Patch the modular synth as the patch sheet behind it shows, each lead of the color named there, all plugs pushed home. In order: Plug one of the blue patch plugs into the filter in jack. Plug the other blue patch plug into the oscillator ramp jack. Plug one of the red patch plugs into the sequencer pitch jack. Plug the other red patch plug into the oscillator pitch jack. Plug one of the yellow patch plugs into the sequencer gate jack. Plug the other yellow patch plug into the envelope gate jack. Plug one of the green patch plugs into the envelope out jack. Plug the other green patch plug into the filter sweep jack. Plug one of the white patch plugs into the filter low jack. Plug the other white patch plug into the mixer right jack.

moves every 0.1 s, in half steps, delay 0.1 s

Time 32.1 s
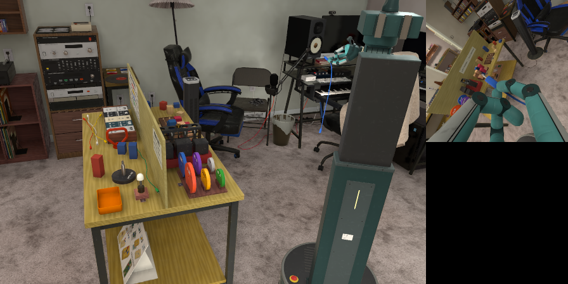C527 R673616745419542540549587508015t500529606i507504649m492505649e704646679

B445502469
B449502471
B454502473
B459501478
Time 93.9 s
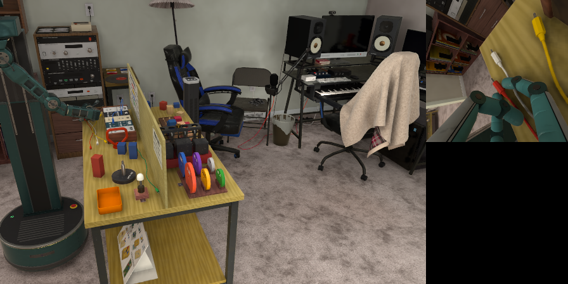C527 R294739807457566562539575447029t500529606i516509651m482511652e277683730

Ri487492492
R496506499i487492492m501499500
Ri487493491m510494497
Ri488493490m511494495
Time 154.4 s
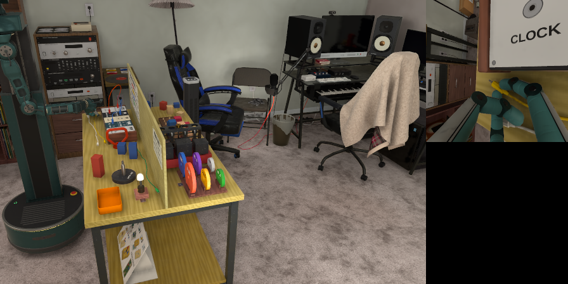C527 R308739827519574564479567429022t500529607i512507651m487507652e235697748

Rt500499497i496499499
Ri496500498
hold
hold
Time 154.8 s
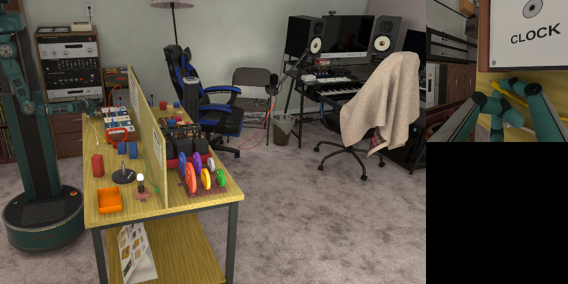C527 R308739827519574564479567429021t500529604i512507651m488507652e235697748

hold
hold
Rt500501502i487492492m514492492
Rt500501503
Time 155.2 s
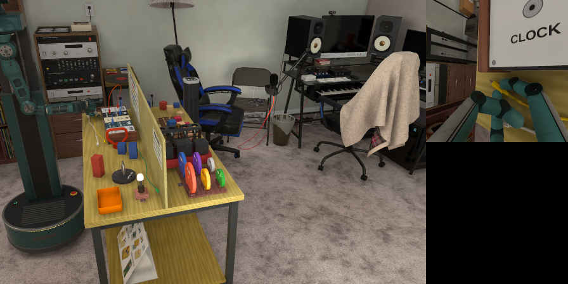C527 R308739827519574564478567429021t500528604i512507651m488507652e235697748

Rt500501501m512493492
Rt500500498
Rt500499497m512494493
hold
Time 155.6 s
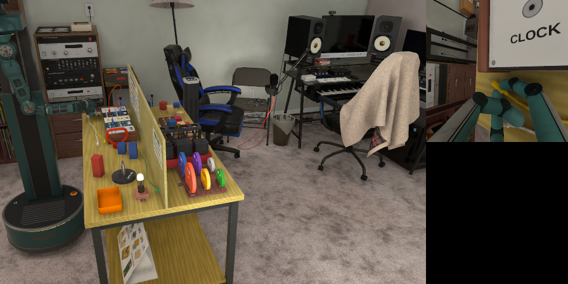C527 R308739827519574564478567429020t500529604i511507650m489506651e235697748

hold
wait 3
R500476500
R499448496
R491424476506498498500
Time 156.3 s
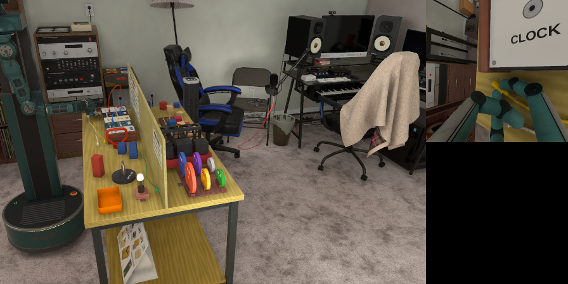C527 R308738827519574564478567429020t500528603i511507650m489506651e234697748

R482414451511496496500
R476410434512494493500
R474410429510494492500
R475414426508494493500
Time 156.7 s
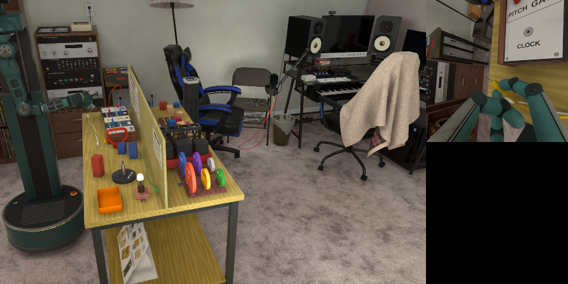C527 R305721818520570569482571432020t500528603i511507650m489506651e228698744

R477414425507492495500
R481414426506492493500
R483414425505492492500
R488412426505492490500
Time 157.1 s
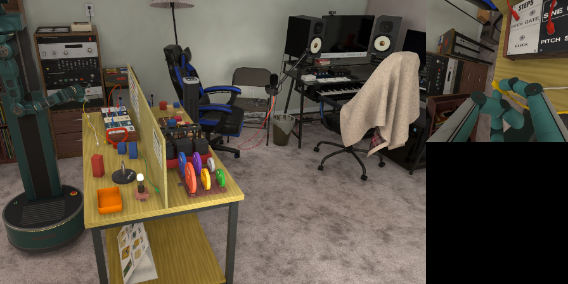C527 R300703803520565573489576436020t500528603i511507650m489506651e224698743

R492410426505490490500
R499408428503488486500
R506408430500488483500
R511406432498490482500
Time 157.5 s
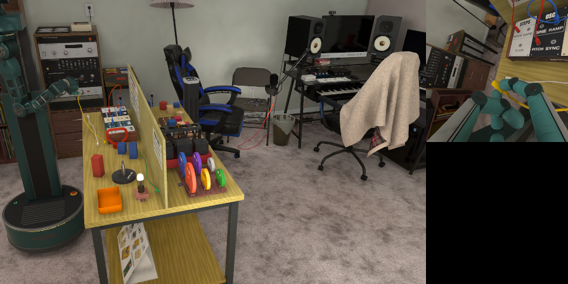C527 R298684788521561576499578438020t500528603i511507650m489506651e231697742

R511404432497494480500
R507404431497496480500
R498406430496498482500
R493408428497498486500
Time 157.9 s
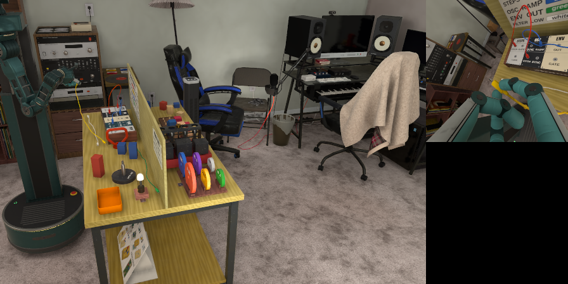C527 R300665774526560576512576436020t500528603i511507650m489506651e247694734

R488412426498498488500
R486414426500500487500
R485418431498500488500
R495436451493500486500
